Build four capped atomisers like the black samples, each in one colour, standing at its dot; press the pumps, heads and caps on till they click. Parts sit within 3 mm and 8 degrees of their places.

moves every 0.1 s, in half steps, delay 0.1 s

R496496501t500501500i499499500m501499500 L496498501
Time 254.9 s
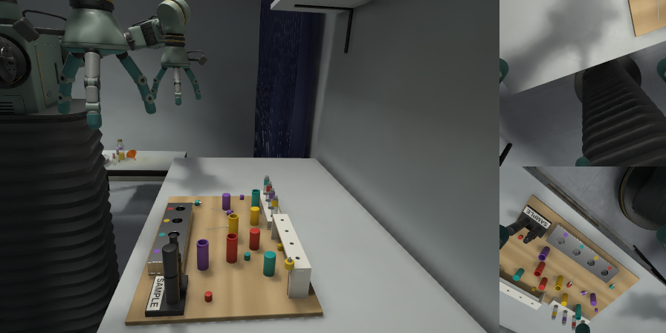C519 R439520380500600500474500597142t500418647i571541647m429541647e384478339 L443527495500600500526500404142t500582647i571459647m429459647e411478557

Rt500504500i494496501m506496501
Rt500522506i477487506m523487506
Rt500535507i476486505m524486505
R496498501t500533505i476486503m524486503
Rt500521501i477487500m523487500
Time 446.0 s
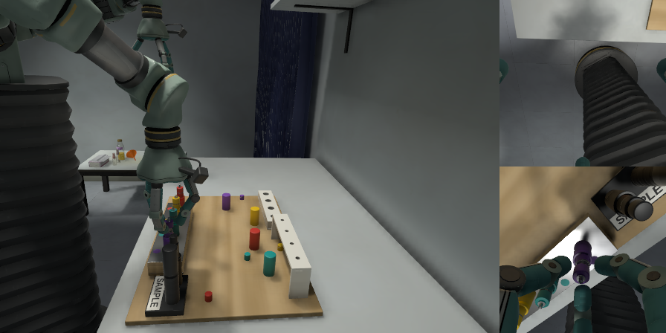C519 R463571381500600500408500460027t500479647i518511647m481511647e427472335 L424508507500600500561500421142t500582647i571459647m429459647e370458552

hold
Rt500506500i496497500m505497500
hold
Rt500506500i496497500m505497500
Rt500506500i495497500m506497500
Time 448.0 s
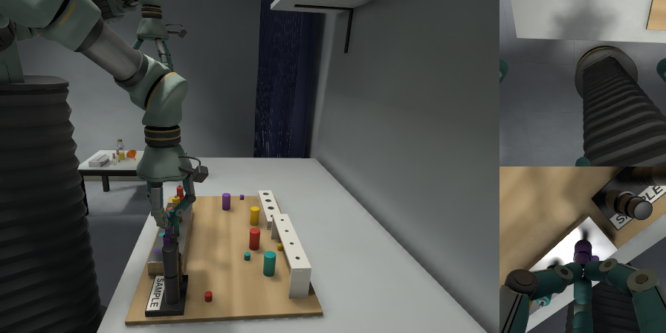C519 R463570381500600500408501460003t500491645i509505645m492504645e427471335 L424508507500600500561500421142t500582647i571459647m429459647e371458552

R496512500t500511494i485492491m514492491
R496516500i484492490m515491490
R496520500t500513493i483491489m516491489
R496524500t500513492i482491488m517490488
R496528500499500503500t500514491i482490487m518490487
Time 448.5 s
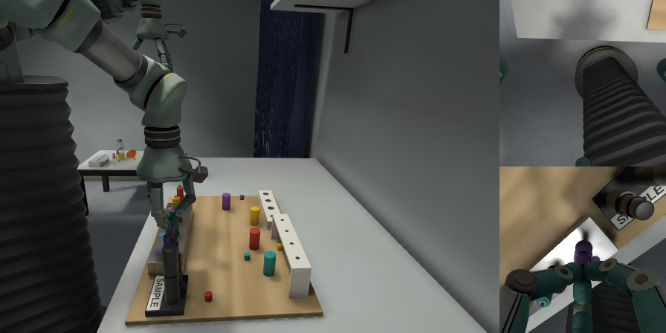C519 R463571381501600500408501460003t500491645i509505645m492504644e427472335 L424508507500600500561500421142t500582647i571459647m429459647e371458552

R497530497t500515491i481490487m519489487
R497534497t500516491i480489486m520489486
R497538497t500517490i479489485m521488485
R501500497500500500500i478488484m522488484
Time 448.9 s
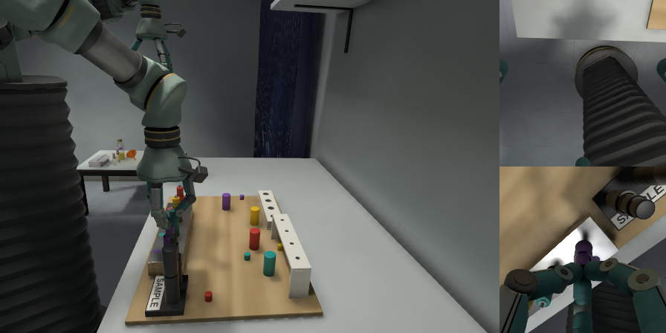C519 R463571381501600500408501460003t500491645i510505644m492504644e427473335 L423508507500600500561500421142t500582647i571459647m429459647e371458552

Rt500518489i477487483m522487483
Rt500519488i476487482m523487482
Ri475487481m524486481
Rt500520487i474486480m525486480
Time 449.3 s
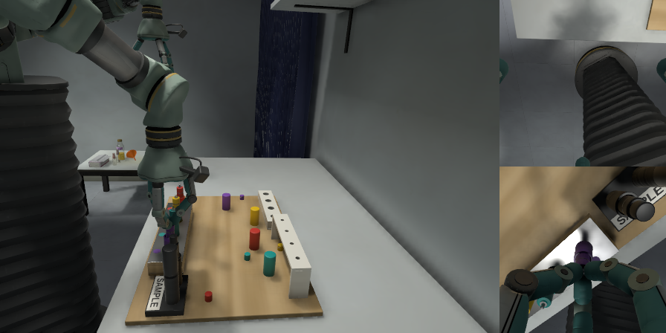C519 R463571381500600500408500460003t500491645i510505644m493504644e427472335 L425508507500600500561500421142t500582647i571459647m429459647e371458552

hold
Rt500521486i473485478m526485478
Rt500522485i472485477m527484477
Rt500518488i476487482m522487482
R498500501t500505496i490495493m509495494
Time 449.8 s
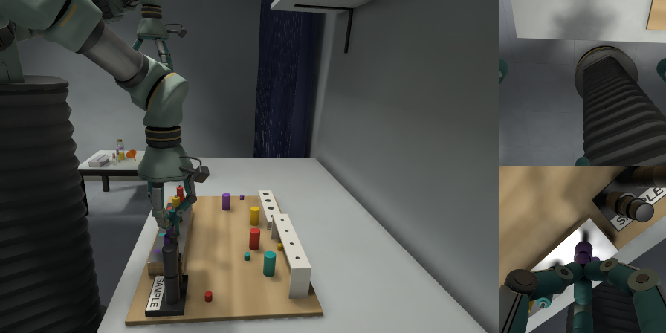C519 R463570381501600500408501460003t500491645i510505644m493505644e427472335 L424508507500600500561500421142t500582647i571459647m429459647e371458552

Rt500492501i503503501m494503501
Rt500489502i507505502m490505502
Rt500488503i509506503m489506503
Rt500493502i507504502m490505503
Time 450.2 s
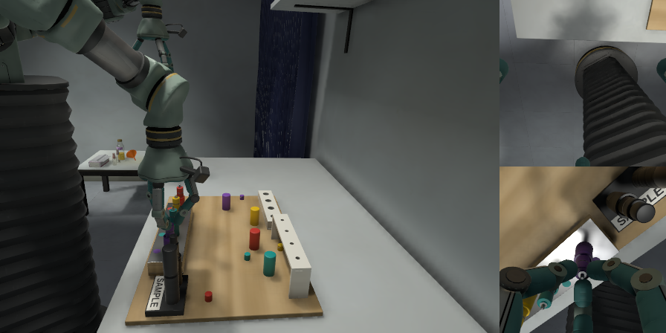C519 R464571381501600500408501460015t500483646i513508645m488507645e427472335 L424508507500600500561500421142t500582647i571459647m429459647e371458552

R496494500t500498501i502501501m496502502
R496490500t500501500m500500501
R496480500m502499500
R498468501
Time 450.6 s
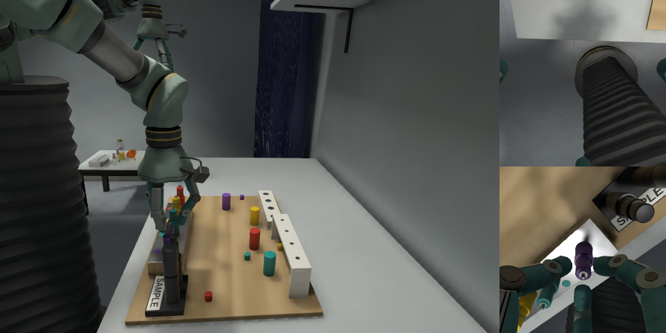C519 R464570381501600500408501460025t500480647i517510647m482510647e427472335 L424508507500600500561500421142t500582647i571459647m429459647e370458552

R519470504500498500500
R548482507500494500500
R577510511500492500500
R600534515500490500500
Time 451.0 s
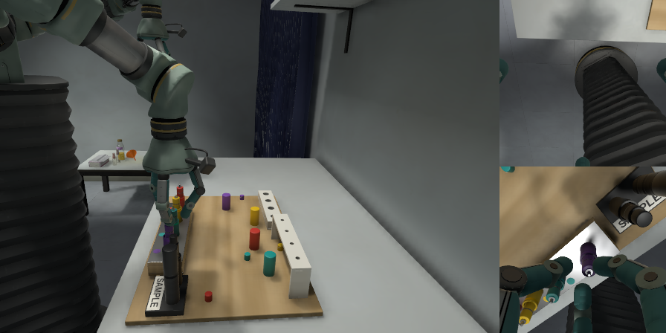C519 R467567381501600500409501459023t500480647i517510647m483510647e427471335 L424508507500600500561500421142t500582647i571459647m429459647e370458552

R612554517500488500500
R619562519500488500500
R616566518500488500500
R612564517500488500500
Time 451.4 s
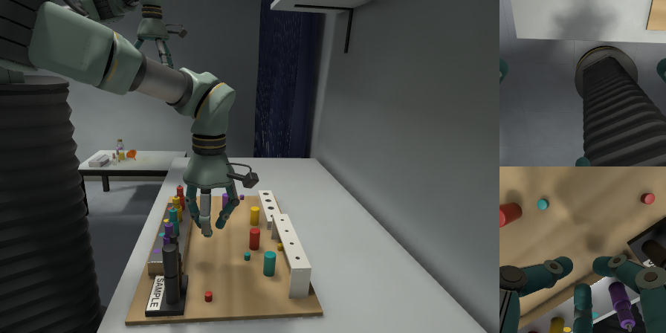C519 R485575383500600500412500453023t500480647i517510647m483510647e433489339 L424508507500600500561500421142t500582647i571459647m429459647e371458552

R594554516499490498500
R571542513499492498500
R544524509499494498500
R521512505
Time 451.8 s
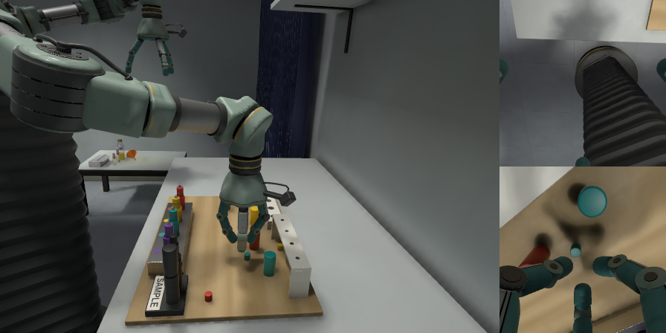C519 R500584386500600501414500449023t500480647i517510647m483510647e439508350 L424508507500600500561500421142t500582647i571459647m429459647e370458552

hold
hold
hold
hold
R498502501
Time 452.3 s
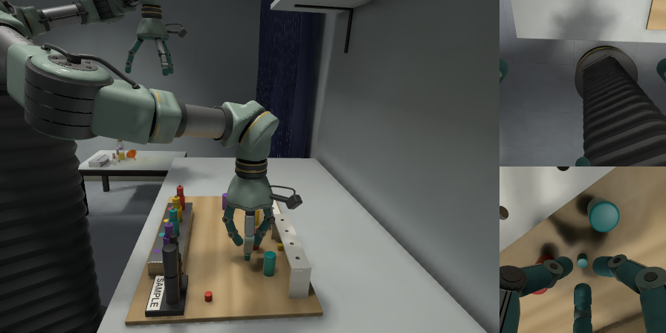C519 R502585386500600500415500448023t500480647i517510647m483510647e440511353 L424508507500600500561500421142t500582647i571459647m429459647e370458552

R496508501497500499500
R496520501
R496528501
R496530501
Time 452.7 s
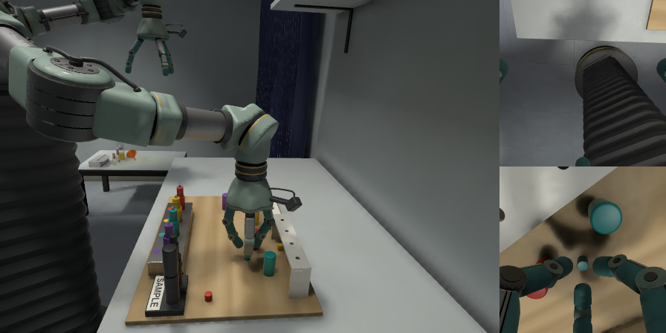C519 R502587386500600499415500448023t500480647i517510647m483510647e440511353 L424508507500600500561500421142t500582647i571459647m429459647e370458552

R496524501
hold
hold
hold
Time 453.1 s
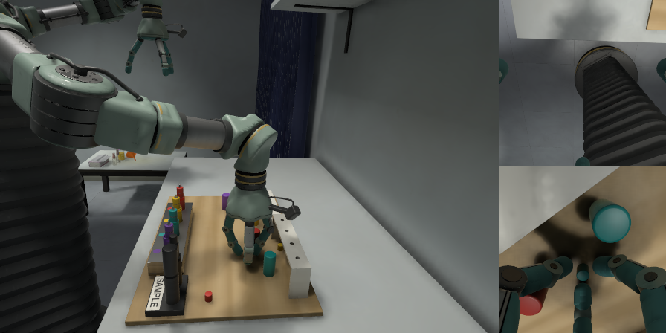C519 R502591386500600499415500448023t500480647i517510647m483510647e440514354 L424508507500600500561500421142t500582647i571459647m429459647e370458552

hold
Rt500504500i496497500m504498500
Rt500505500i495497500m505497500
Rt500505500i495497500m505497500
Rt500505500i495497500m505497500
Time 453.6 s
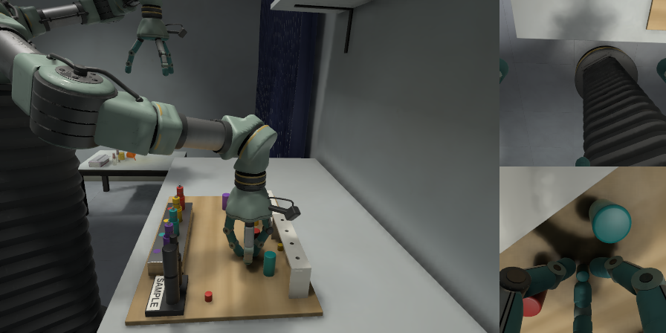C519 R502591386500600499415500448015t500484647i513508647m486508647e440514354 L424508507500600500561500421142t500582647i571459647m429459647e370458552

Rt500505500i495497500m505497500
Rt500505500i497498500m503498500
Rt500504498i494496496m506496496
R497498499t500508495i488493492m512493492
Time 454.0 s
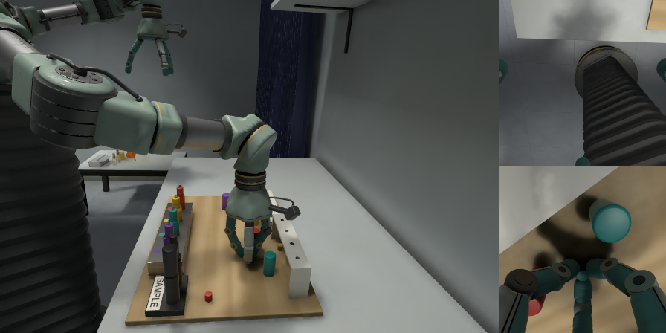C519 R502591386500600499415500448009t500488648i511506648m489506648e440514354 L424508507500600500561500421142t500582647i571459647m429459647e370458552

R497496499t500512493i483491489m516491489
R496480500t500512493i485492490
R490460502
R474426506
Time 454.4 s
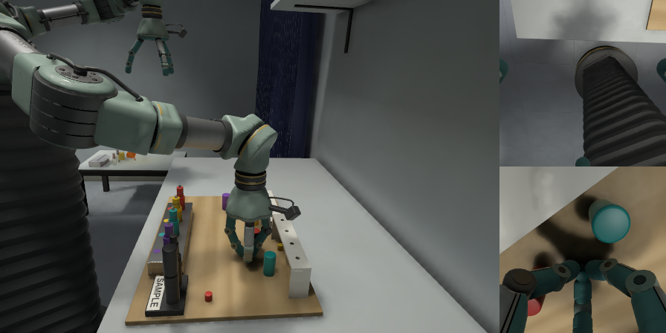C519 R502590386500600499415500448007t500488646i510506646m490506646e440514354 L424508507500600500561500421142t500582647i571459647m429459647e370458552

R450402510t500511494
R421392517
R395398523
R375410526
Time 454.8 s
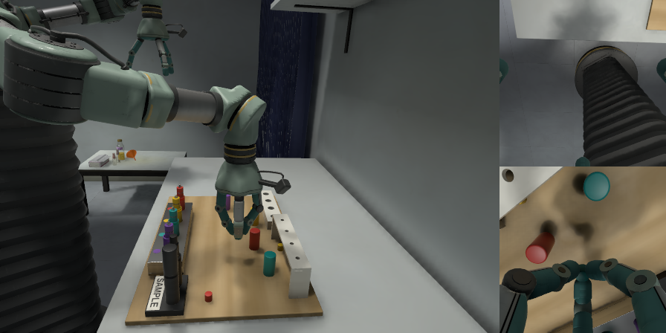C519 R495577388501600499415501448007t500488646i510506646m490506646e439505348 L424508507500600500561500421142t500582647i571459647m429459647e370458552

R366420530
R360428530
R364438531
R383458525
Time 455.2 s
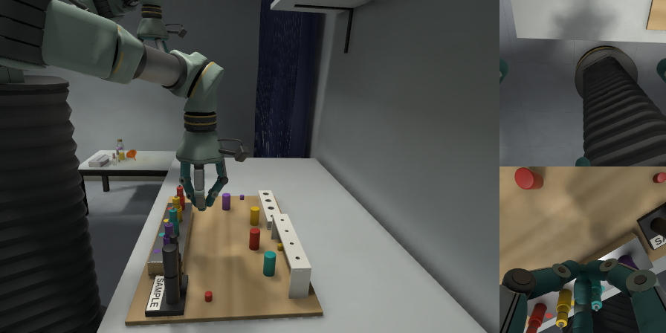C519 R475565393501600499415501448007t500488646i510506646m490506646e433489339 L424508507500600500561500421142t500582647i571459647m429459647e370458552

R413480518
R447494512
hold
hold
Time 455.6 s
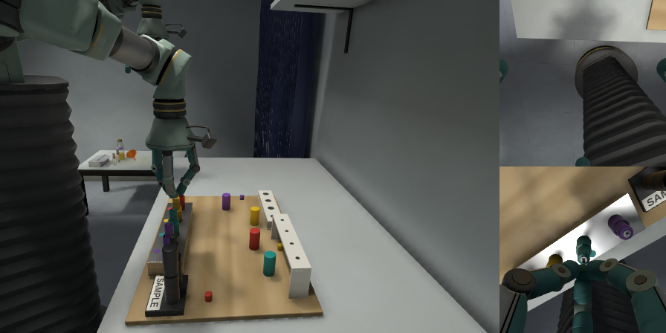C519 R462561396501600499415500448007t500488646i510506646m490506646e430481337 L424508507500600500561500421142t500582647i571459647m429459647e371458552

R494498500
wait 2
Ri486491491m514491491
hold
R497500499
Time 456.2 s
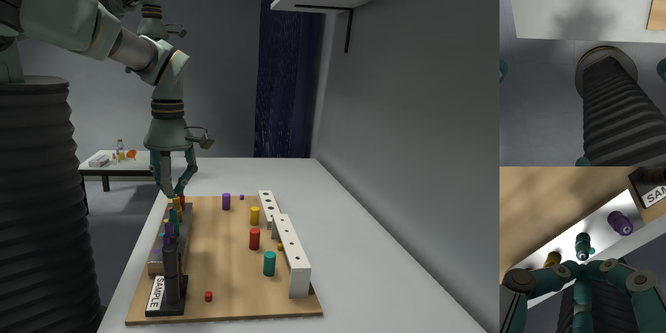C519 R462561396500600499415500448007t500488646i510506646m490506646e430481337 L424508507500600500561500421142t500582647i571459647m429459647e371458552

R497504499
R497508499
R496512500
R496514500
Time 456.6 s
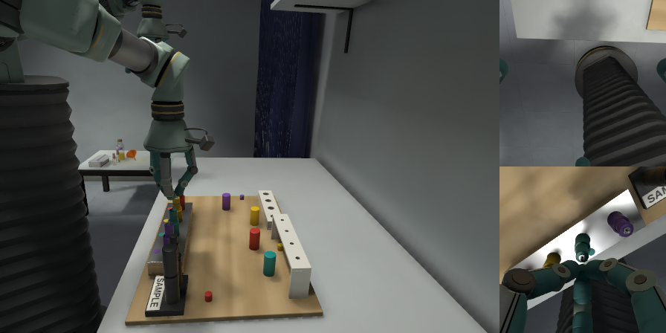C519 R462562396500600499415500448007t500488646i510505646m490505646e430481337 L424508507500600500561500421142t500582647i571459647m429459647e371458552

R496514500501500502500
R498514501
R498512501
R498512501
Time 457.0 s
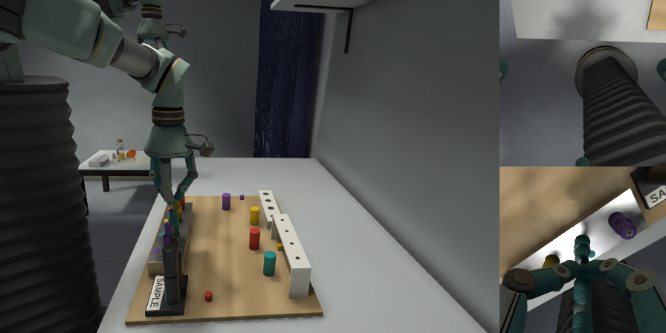C519 R462565396499600500415499448007t500488646i510505646m490505646e431482337 L424508507500600500561500421142t500582647i571459647m429459647e371458552

R497510499
R497512499
R496512500
R496512500
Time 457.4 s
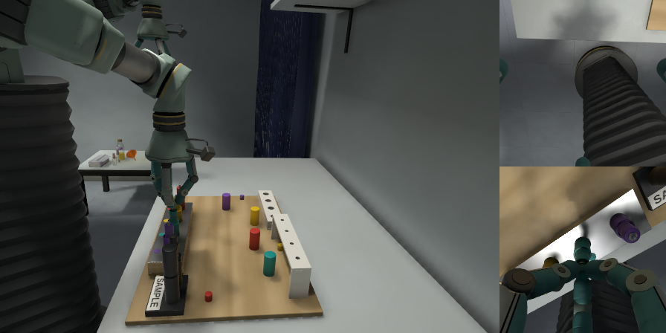C519 R462567396499600500415499448007t500488646i510505646m490505646e431483337 L424508507500600500561500421142t500582647i571459647m429459647e371458552

R496510500
hold
hold
hold
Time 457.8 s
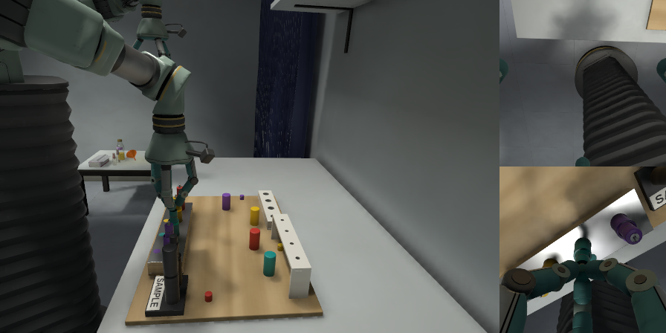C519 R462568396500600500415500448007t500488646i510505646m490505646e431484337 L424508507500600500561500421142t500582647i571459647m429459647e371458552

hold
R496506500t500518489i479487485m521487484
R496510500t500522486i474485480m526484479
R496514500t500522486
R496518500
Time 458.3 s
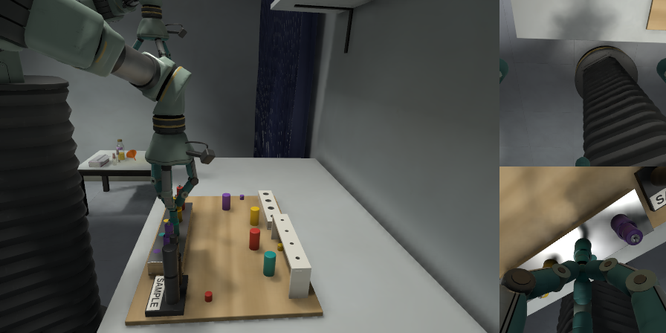C519 R462568396500600500415500448006t500488646i510505646m491505646e431484337 L424508507500600500561500421142t500582647i571459647m429459647e371458552

R496520500i474484480
R496520500
R496520500
Rt500521487i473484479m527484479
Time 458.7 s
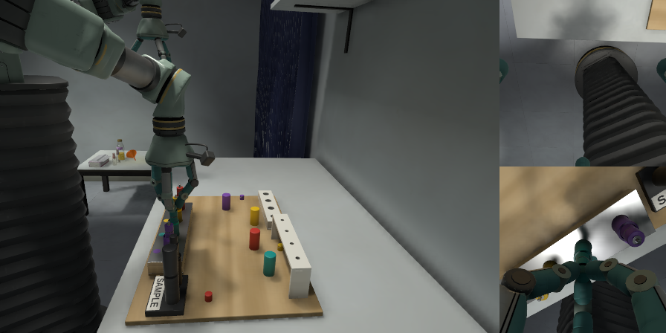C519 R462569396500600500415500448006t500489645i510505646m491506646e431485337 L424508507500600500561500421142t500582647i571459647m429459647e371458552

R496518500
R496512500
R496508500
R496502500
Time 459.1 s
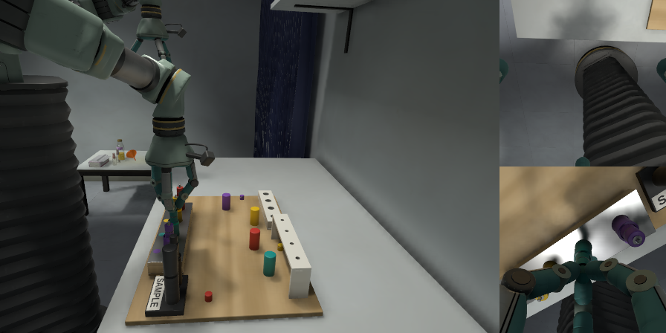C519 R462569396500600500415500448006t500489645i509505645m491506645e432485338 L424508507500600500561500421142t500582647i571459647m429459647e371458552

R496498500
hold
R496498500
hold
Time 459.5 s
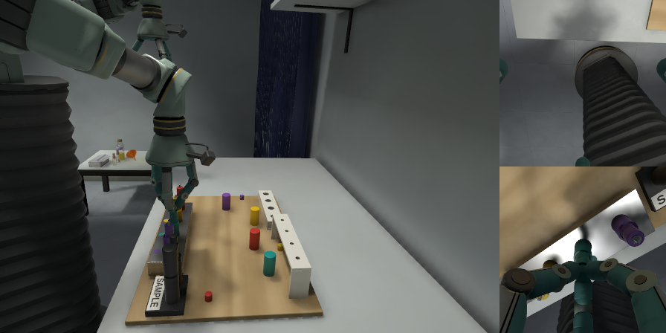C519 R462569396499600500415499448006t500489645i509506646m491506646e431485337 L424508507500600500561500421142t500582647i571459647m429459647e371458552

hold
Rt500518490i476486483m523486483
R496498500t500508496i489494494m510494494
Rt500499500i501500500m499500500
Rt500498500i501501500m499501500
R496498500t500497500i502501500m498501500
Rt500497500i503502500m497502500
R497494499t500495500i505503500m495503500
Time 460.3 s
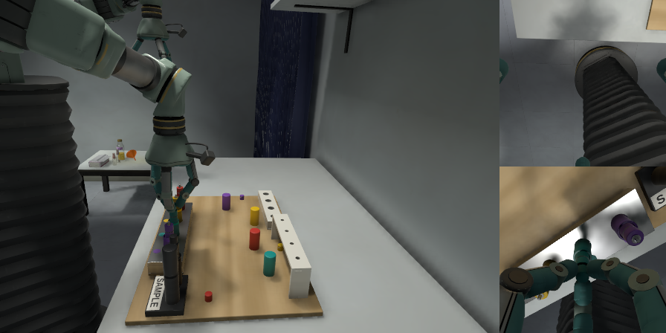C519 R462569396499600500415499448011t500486646i512507646m489507646e431485337 L424508507500600500561500421142t500582647i571459647m429459647e371458552

R497488499
R498474501
R500462504
R509452524500498500500t500500501
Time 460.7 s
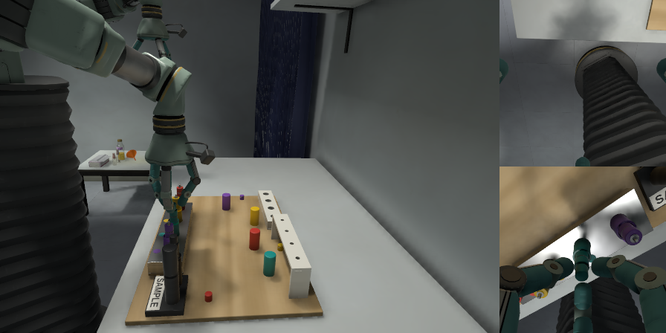C519 R462568395499600500415499448021t500481646i516509646m484509646e431484337 L424508507500600500561500421142t500582647i571459647m429459647e371458552

R524452551500496500500m499500500
R541472580500492500500
R554498601500490500500e559632582
R563522615500490500500
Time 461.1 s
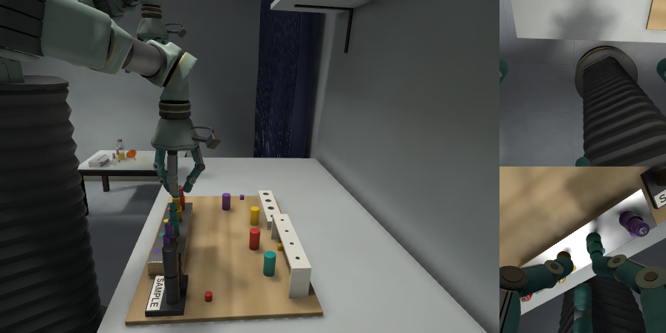C519 R465562401499600500415499447022t500481647i517510646m483510646e434490340 L424508507500600500561500421142t500582647i571459647m429459647e370458552

R565534621499488498500
R564538623499488498500
R562540622501488497500
R562538622501488497500t500499500
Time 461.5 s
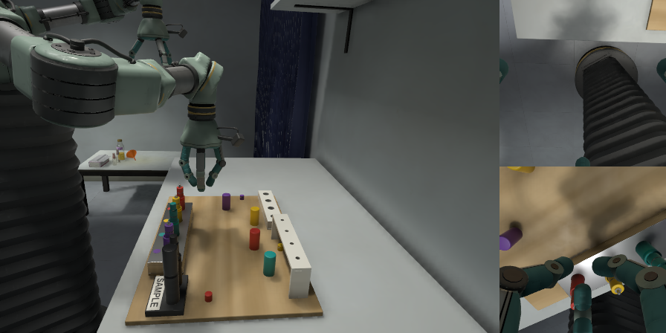C519 R475566419499600500419499442022t500481647i517510646m483510646e443509356 L424508507500600500561500421142t500582647i571459647m429459647e371458552

R564540621501488497500
R564540621499488498500
R563542619499488498500
R561544616499488498500
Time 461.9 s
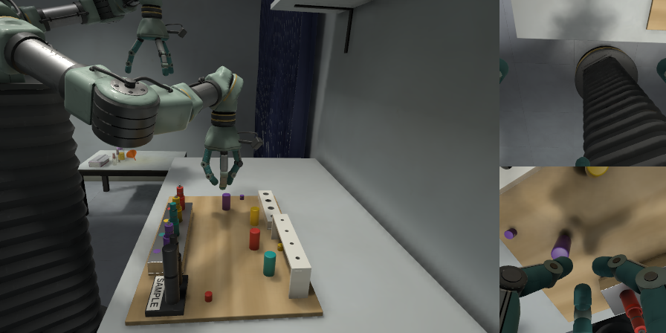C519 R486573437499600500423499437023t500480647i517510646m483510646e450520377 L424508507500600500561500421142t500582647i571459647m429459647e371458552

R556548607499490498500
R543544584501492497500
R527538558501494497500
R513526529
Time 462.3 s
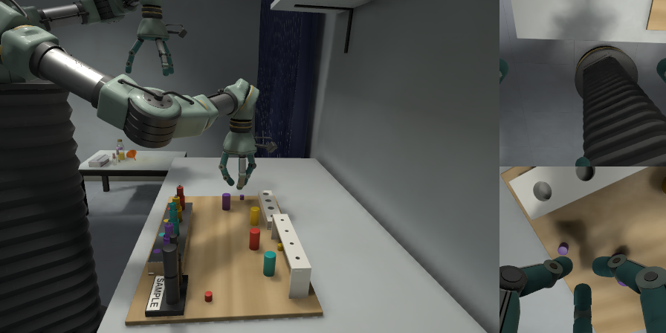C519 R495580454499600500426499432023t500480647i517510646m483510646e453525398 L424508507500600500561500421142t500582647i571459647m429459647e371458552

hold
hold
hold
hold
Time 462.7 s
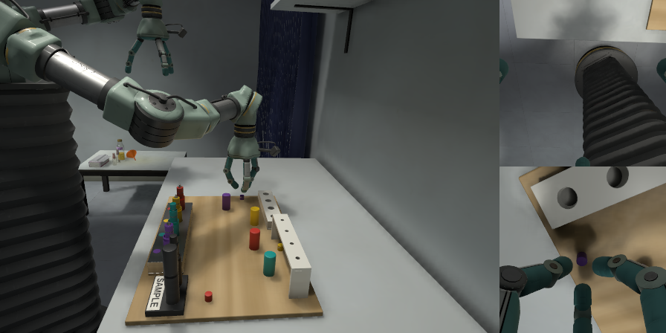C519 R497584458500600500427500431023t500480647i517510646m483510646e452526403 L424508507500600500561500421142t500582647i571459647m429459647e371458552

hold
R497502503
R497510503
R494524502
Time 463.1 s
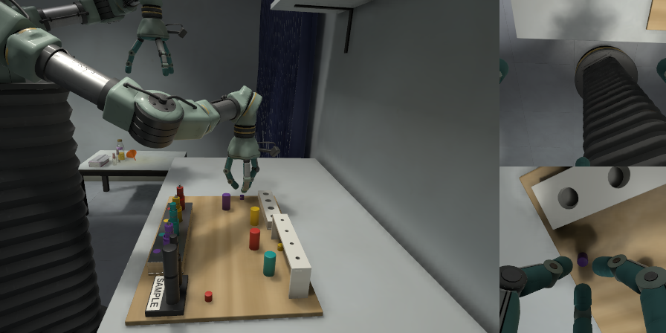C519 R497584458500600500427500431023t500480647i517510646m483510646e452527403 L424508507500600500561500421142t500582647i571459647m429459647e371458552

R496534501
R496534500
R496528500
R496516500
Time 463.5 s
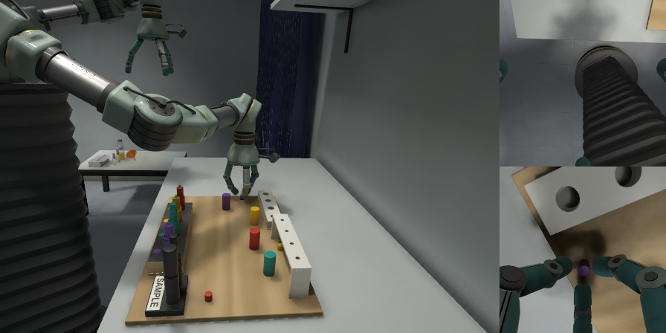C519 R497589458500600500427500431023t500480647i517510646m483510646e451529404 L424508507500600500561500421142t500582647i571459647m429459647e371458552

hold
hold
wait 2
Rt500505500i496498500m504498500
hold
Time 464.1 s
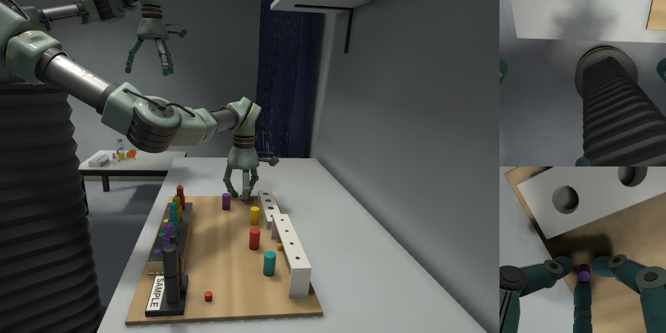C519 R497591458500600500427500431023t500480647i517510646m483510646e450530405 L424508507500600500561500421142t500582647i571459647m429459647e371458552

Rt500505500i496498500
Rt500505500i496498500m504498500
Rt500505500i496498500m504498500
Rt500505500i496497500m504498500
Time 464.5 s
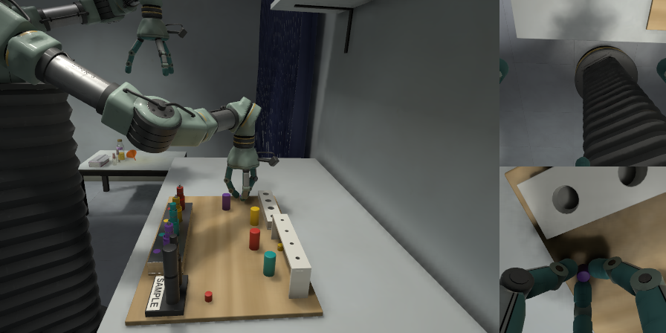C519 R497591458500600500427500431013t500486647i512507647m487508646e450530405 L424508507500600500561500421142t500582647i571459647m429459647e371458552

Rt500502499i499499499m501499499
Rt500506497i493496496m506496496
Rt500510494i487492492m512493492
Rt500512493i485491490m515491491
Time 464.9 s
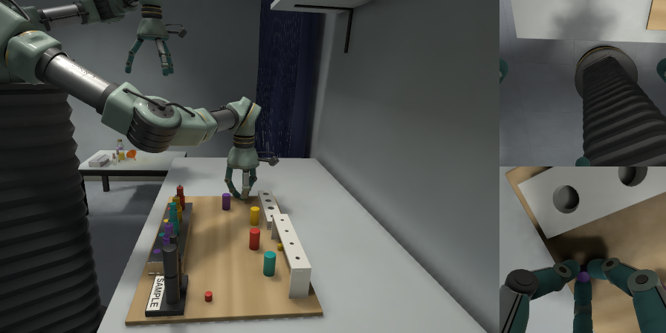C519 R497591458500600500427500431009t500488647i511507647m489507646e450530405 L424508507500600500561500421142t500582647i571459647m429459647e371458552

R496490500m514492492
R495476498
R489454483
R480432458
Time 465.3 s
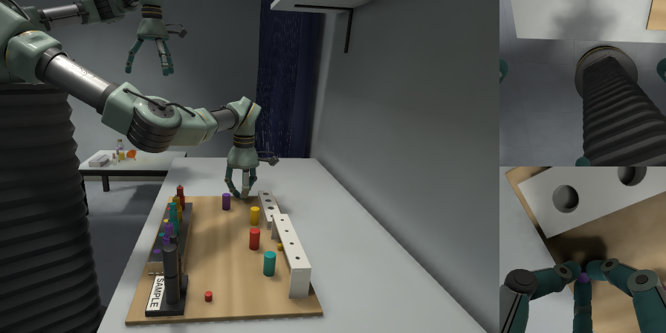C519 R497591458500600500427500431007t500489646i510506646m489506646e450529404 L424508507500600500561500421142t500582647i571459647m429459647e371458552

R467424429
R455428404
R448438385
R442448377e482466368
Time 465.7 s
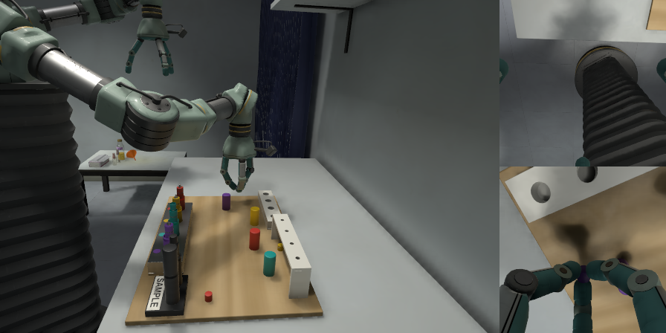C519 R494581450501600500427501431007t500489646i510506646m489506646e451525392 L424508507500600500561500421142t500582647i571459647m429459647e371458552

R441452375e473462367
R441456373
R441456373
R441458373
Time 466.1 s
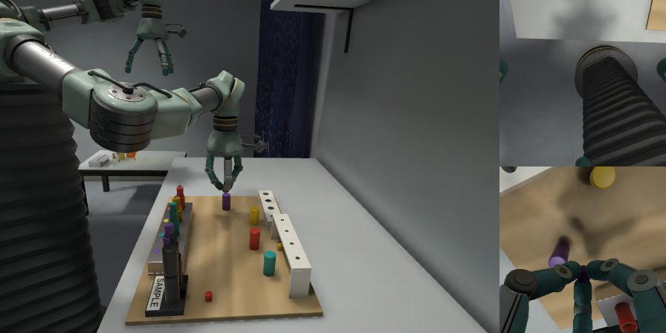C519 R485574431501600500427501431007t500489646i510506646m489506646e448519371 L424508507500600500561500421142t500582647i571459647m429459647e371458552

R441458373
R441458373
R441458373
R441456373
